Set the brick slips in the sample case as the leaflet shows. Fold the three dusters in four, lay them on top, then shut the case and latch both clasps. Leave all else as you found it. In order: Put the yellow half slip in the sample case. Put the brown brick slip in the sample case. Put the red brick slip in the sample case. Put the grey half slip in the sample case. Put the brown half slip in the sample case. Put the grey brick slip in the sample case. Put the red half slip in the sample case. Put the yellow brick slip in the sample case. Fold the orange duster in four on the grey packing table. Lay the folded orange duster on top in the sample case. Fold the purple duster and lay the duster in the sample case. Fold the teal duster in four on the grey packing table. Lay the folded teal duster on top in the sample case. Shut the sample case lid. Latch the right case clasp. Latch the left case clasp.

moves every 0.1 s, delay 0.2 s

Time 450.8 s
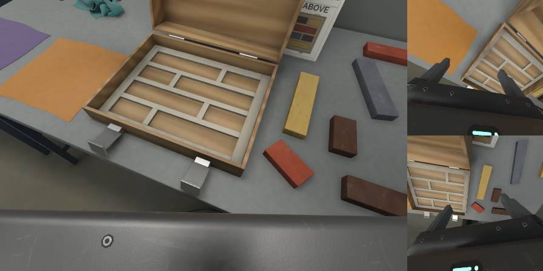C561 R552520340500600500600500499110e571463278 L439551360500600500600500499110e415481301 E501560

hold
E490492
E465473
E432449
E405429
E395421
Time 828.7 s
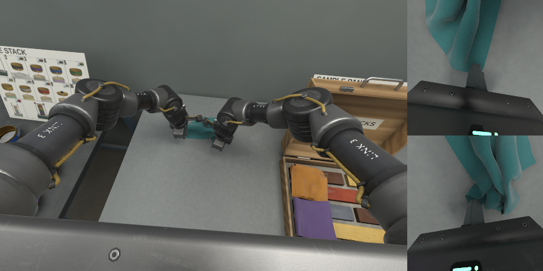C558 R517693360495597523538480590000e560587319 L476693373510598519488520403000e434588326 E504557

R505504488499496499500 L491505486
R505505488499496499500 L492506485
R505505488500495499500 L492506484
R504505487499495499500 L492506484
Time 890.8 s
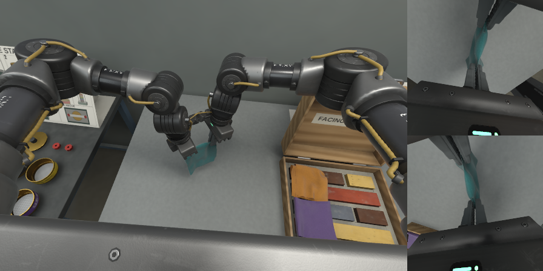C558 R507651337485599493456500590005e571566324 L487651327515599507543500410003e419566331 E504557

R514493497500516500500e516486500 L509493508500516500500
R515493497500516500500e517489499 L512493508500516500500
R516494496499515500500 L513494508500515500500
R516495497500514500500 L514495508500514500500
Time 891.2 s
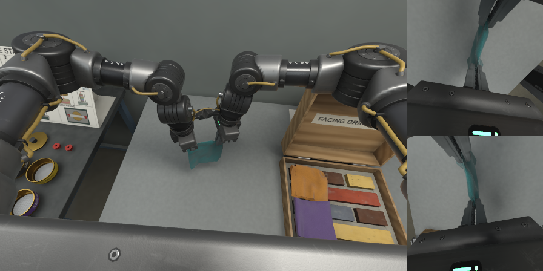C558 R512648335484599497478500598005e579563324 L490648330517599504522500402003e420563332 E504557

R514497497500513500500 L514497507500513500500
R512498497500511500500 L513497506500511500500
R510498498500508500500 L510498505500508500500
R507499498500506500500 L507499504501506500500
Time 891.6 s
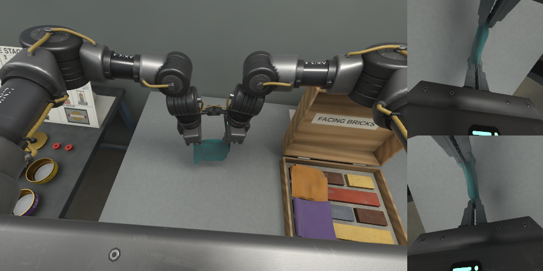C558 R518646334483599500498500600005e586562323 L496646334517599500502500400003e425561333 E504557

R505499499500505500500 L505499503500505500500
L503499502
hold
R500500500
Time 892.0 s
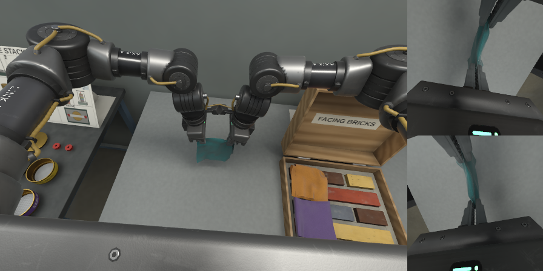C558 R521646334483599501506500600005e590563322 L498646335517599499494500400003e429560333 E504557

hold
hold
hold
hold
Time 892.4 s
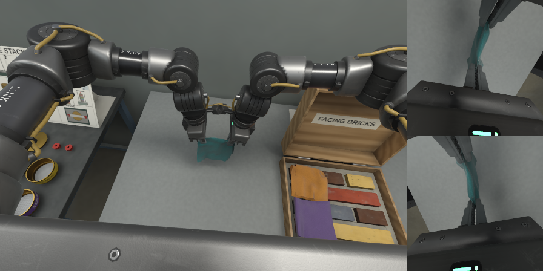C558 R521646334483599501506500600005e590563322 L499646336517599499494500400003e430560333 E504557

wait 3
B500500502
B499500507
B498500515
B498500524
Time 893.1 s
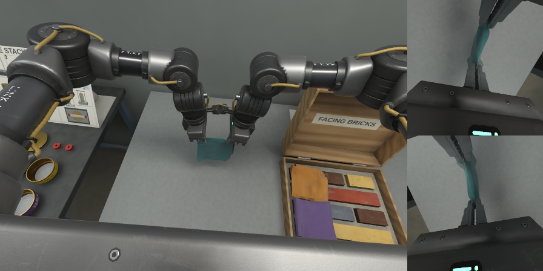C558 R521646334483599501506500600005e590563321 L499646336517599499494500400003e430560333 E504557

L498500499 B497500532
B496500538
R498500500 B495500545
B495500552
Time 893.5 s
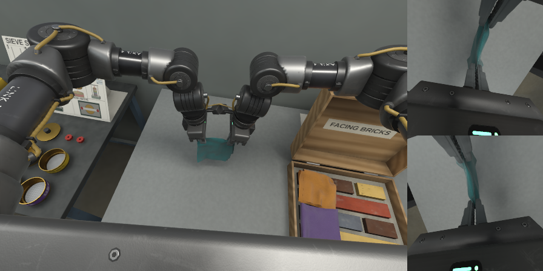C558 R521646334483599501506500600005e592563321 L498646335517599499494500400003e431560334 E504557

L499499499 B494500557
B493500563
B493500569
R499499499 B493499574
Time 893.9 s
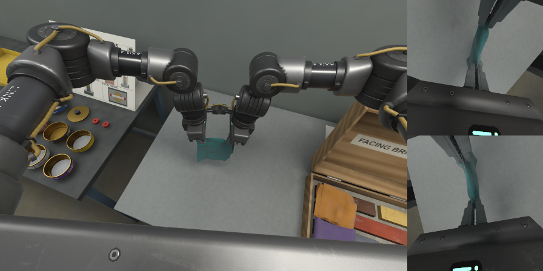C558 R521646334483599501506500600005e590563322 L498646335517599498494500400003e429560333 E504557

L499500500 B492499576
L499500500 B491499580
R499499499500499500500 B491499582
R499499499 B491499583
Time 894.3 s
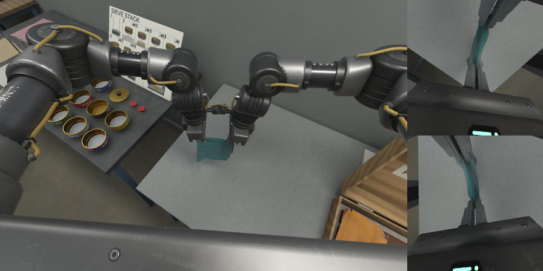C558 R521646334483599501506500600005e593563319 L498646335517599498494499400003e433560335 E504557

B491499583
B491499585
B492499583
B492499582
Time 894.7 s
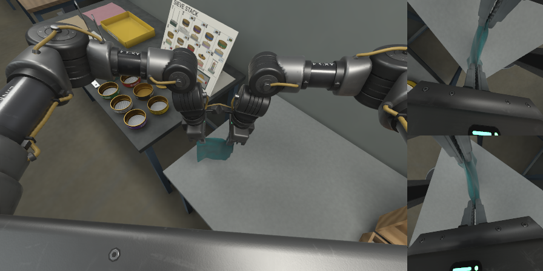C558 R521646334483599501506500600005e593563319 L498646335517599498494500400003e433560336 E504557

B492499580
B492499577
B492499574
B493499569
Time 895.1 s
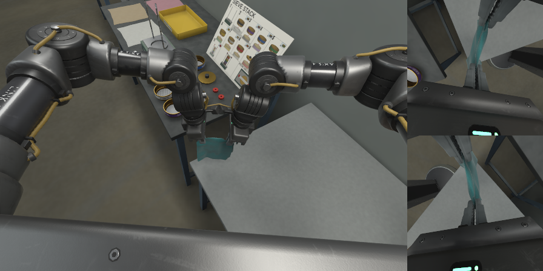C558 R521646334483599501506500600005e593563319 L498646335517599498494499400003e432560335 E504557

R501500499 B493499564
B494499558
B495499553
B496500546
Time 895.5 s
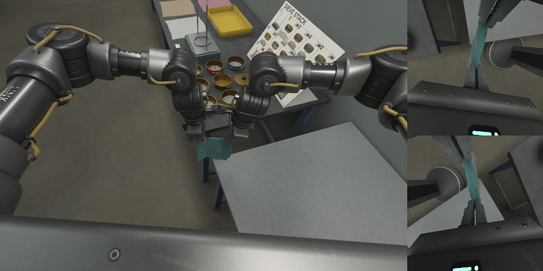C558 R521646334483599501505500600005e592563320 L498646335517599498494500400003e432560335 E504557

R501500500 L501500500 B496500539
B496500531
L502500500 B497500525
B499500516
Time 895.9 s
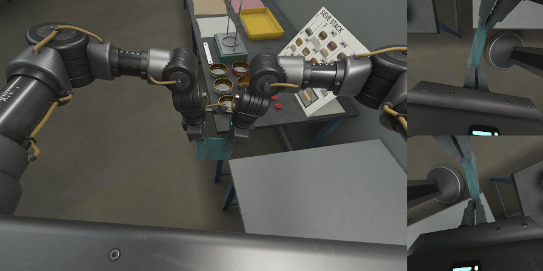C558 R521646334483599501506500600005e591563321 L498646335517599498494500400003e431560334 E504557

R502500500 L502500500 B500500509
B497500503
B490500500
B480500499
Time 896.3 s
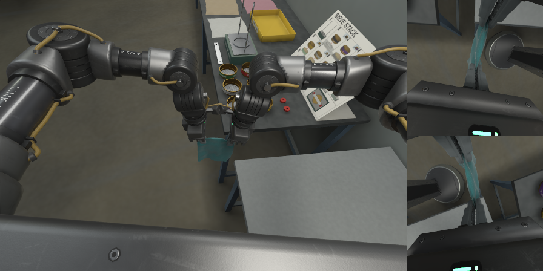C558 R522646334483599501506500600005e590563322 L499646336517599499494500400003e430560333 E504557

B470500499
B461500498
B453500498
B445500498
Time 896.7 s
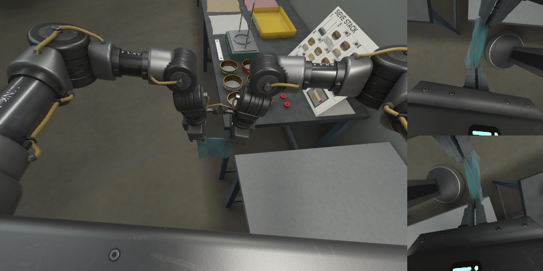C558 R521646333483599500506501600005e590563323 L499646335517599498494499400003e429560334 E504557

B440500499
B436500499
B433500500
B431500500
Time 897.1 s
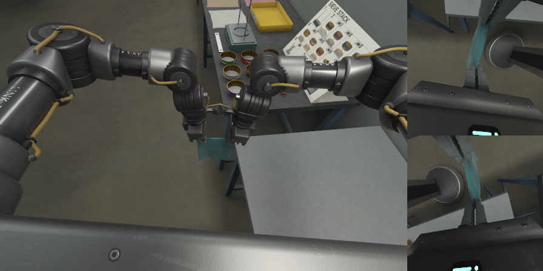C558 R521646334483599501506500600005e590563325 L499646335517599498494499400003e429560336 E504557

R500499499 B430500500
L500499499 B433500500
B434500500
B440500500
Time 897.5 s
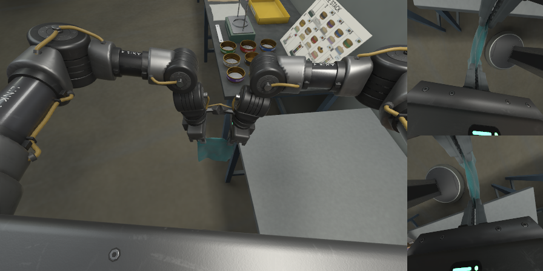C558 R522646334483599501505500600005e591563326 L499646336517599499494500400003e430560337 E504557

B446500500
B453500500
B461500500
B469500500
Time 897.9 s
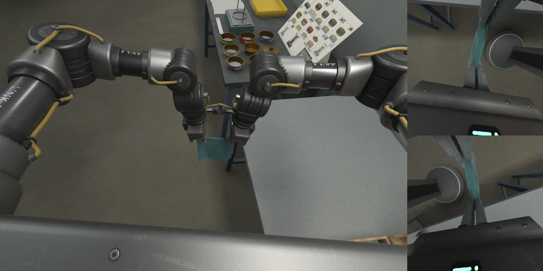C558 R522646334483599501506500600005e590563325 L499645336517599499494500400003e430560337 E504557

B479500500
B490500500
B497500499
B499500494
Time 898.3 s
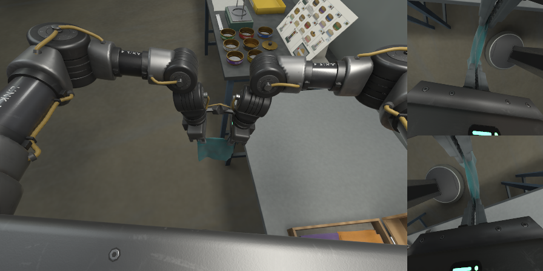C558 R522646334483599501506500600005e590563324 L499645336517599499494500400003e429560335 E504557

B499500486
B498500477
B497500470
R502499498500501500500 L502499498 B496500462
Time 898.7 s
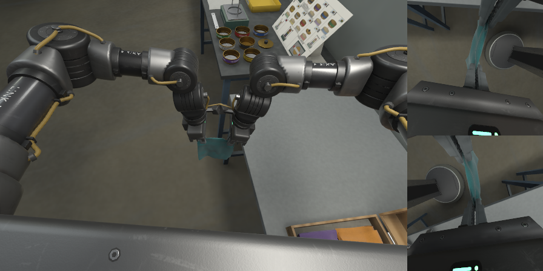C558 R522646333483599501506500600005e590563322 L499646335517599498494499400003e429560332 E504557

B496500455
B495500448
B494500442
R501500499 L501499499 B494500437
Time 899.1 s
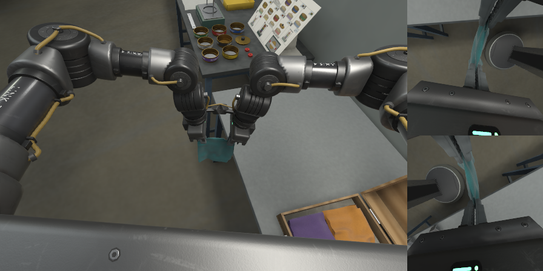C558 R522646334483599501506500600005e588563324 L499646336517599499494500400003e427560332 E504557

B493501433
B492501428
L501500499 B492501424
B492501421
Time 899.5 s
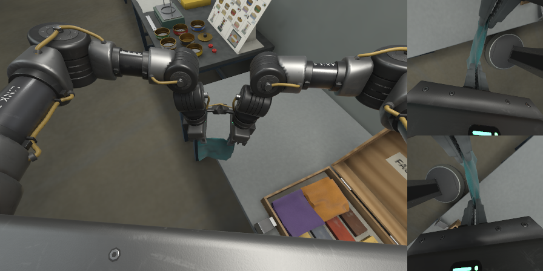C558 R522646334483599501506500600005e588563324 L499646335517599498494499400003e427560331 E504557

B492501418
B492501416
R501499499 B492501416
B491501416
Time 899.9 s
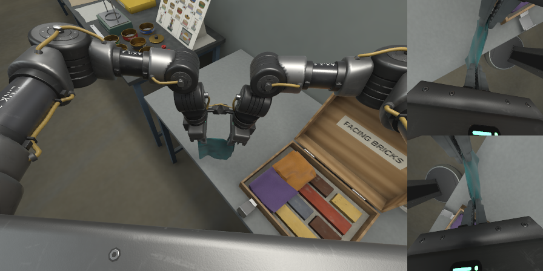C558 R522646334483599501506500600005e587563325 L499646335517599498494499400003e426560331 E504557

B491501416
B492501418
B492501419
B492501423
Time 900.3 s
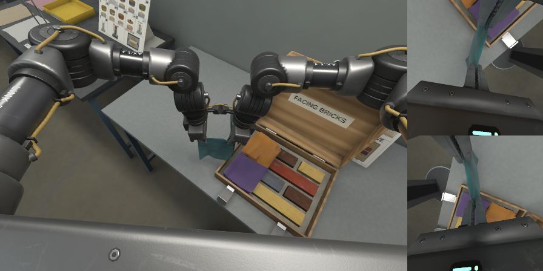C558 R522646334483599501506500600005e587563325 L499646335517599498494499400003e426560331 E504557

B492501425
B493501429
B493501433
B494501439
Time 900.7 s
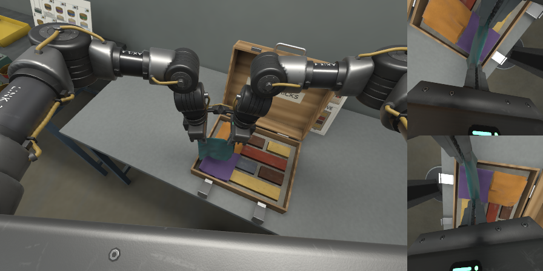C558 R522646334483599501506500600005e588563324 L499646335517599498494499400003e427560331 E504557

B495500444
R498500500 B495500451
B496500458
L498500500 B496500464
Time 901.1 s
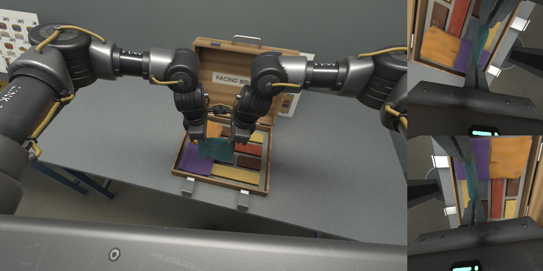C558 R522646334483599501506500600005e589563324 L499646335517599499494500400003e428560332 E504557

B497500471
B498500478
B499500486
R499500501 L498500500
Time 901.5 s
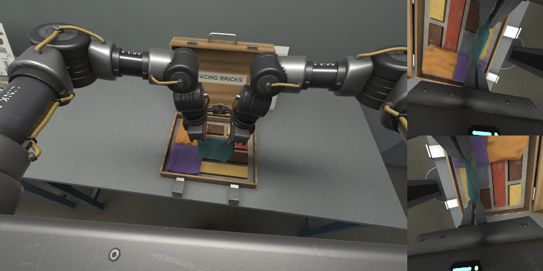C558 R522646334483599501506500600005e590563322 L499646336517599499494500400003e429560333 E504557

hold
hold
hold
hold
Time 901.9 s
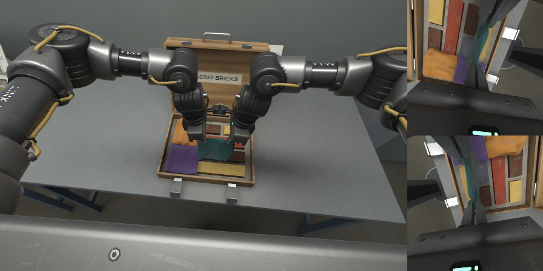C558 R522646334483599501506500600005e590563322 L499646335517599499494500400003e429560333 E504557

hold
E497498
E489492
E482487
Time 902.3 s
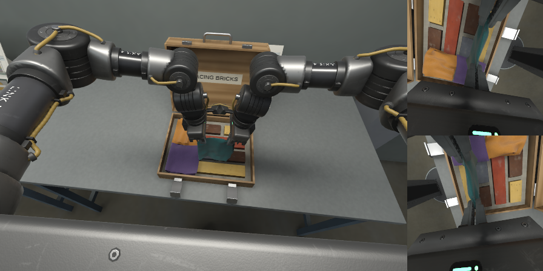C558 R521646334483599501506500600005e590563322 L498646335517599499494500400003e429560333 E504557

E484488
hold
hold
hold
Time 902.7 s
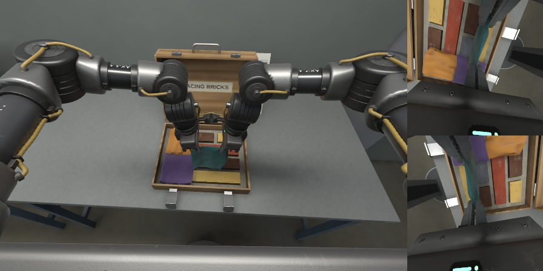C555 R515647334483599500500500600005e585564326 L492647334517599500500500400003e423561328 E500555

hold
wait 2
R502500498 L503500498
R505501496500501500500 L506501497500501500500
R509503494 L509503495
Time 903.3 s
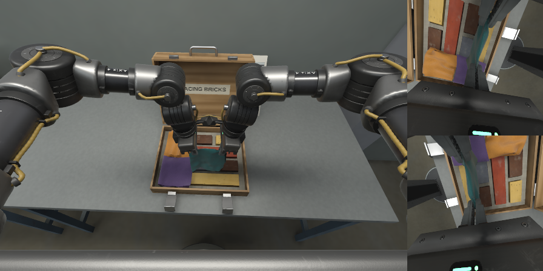C555 R514647334483599500499500600005e584564327 L491647334517599500501500400003e422561327 E500554

R512505492500502500500 L512505493500502500500
R514508490 L514508491
R515511489500502500500 L516511491501502500500
R515514490 L516514491
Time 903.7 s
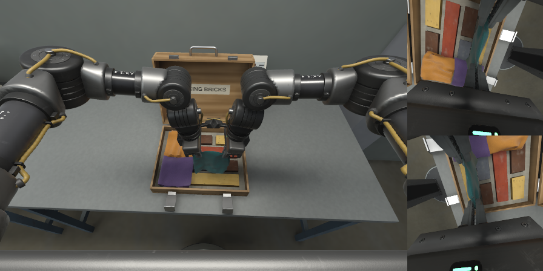C555 R518648332483599500501500600005e587565326 L495648332517599499499500400003e426562327 E500554

R515515492 L515516492
R513517494 L512517494
R510519496 L509519497
R505518504 L505518504
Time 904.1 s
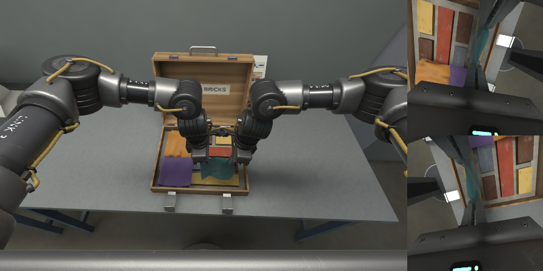C555 R524653329483599500502500600005e593569324 L501653329517599500498500400003e432566327 E500554

R502516512 L502516511
R500512518 L501512518
R500511519 L500511520
R500510520 L501510520
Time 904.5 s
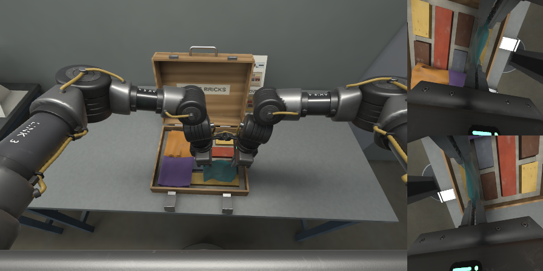C555 R526661330483599500502500600005e595573322 L504661331517599500498500400003e435571326 E500554

R501510521 L501510520
R502510521501501500500 L501510520
R501511520 L501510521
R500512520 L501511520
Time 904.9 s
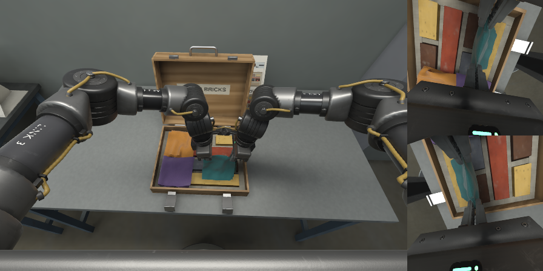C555 R527666339483599500502501600005e592575322 L504666340517599500498500400003e438573326 E500554

R500512519 L500512519
R501512516 L500513516
R501511514e491502502 L500512514
R500509511 L501509511
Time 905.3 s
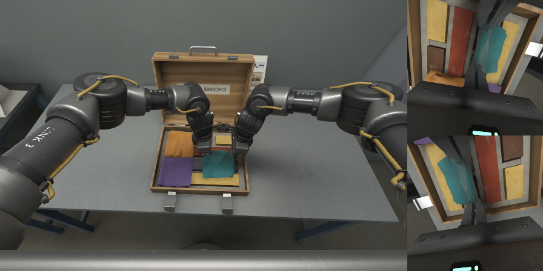C555 R527671347483599500503500600005e589577322 L504670348517599500498500400003e442575325 E500554

R500507510 L501507509
R500506506 L500506507
R500504505 L500505505
R500502503
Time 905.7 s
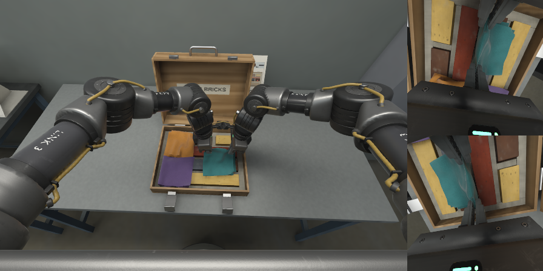C555 R527674352483599500503500600005e585578323 L504674352517599500498500400003e446578324 E500554

hold
hold
R500501501 L499501501
R500503503 L500502503
R500505505 L500505505
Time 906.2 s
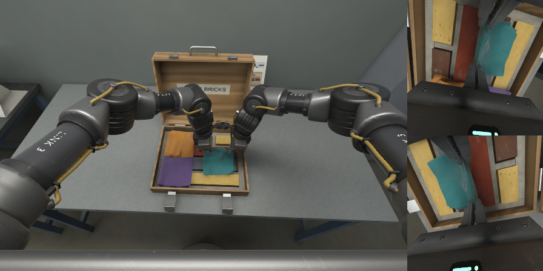C555 R527675353483599501503500600005e584579323 L504675353517599500498500400003e447578323 E500554

R501506506 L500506507
R501506507 L500506508
R500506507 L501505508
R500506507 L500506507
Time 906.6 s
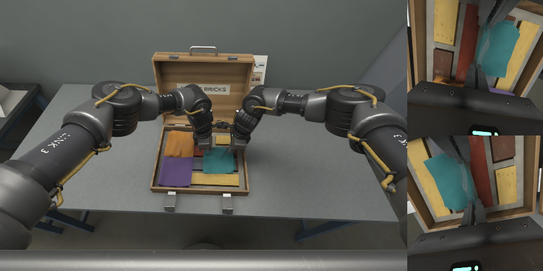C555 R527677354483599501503500600005e583580323 L504677355517599500498500400003e449579323 E500554

R500506507 L500506507
R500506508 L500506507
R500506508 L500506507
R501505508 L500506508
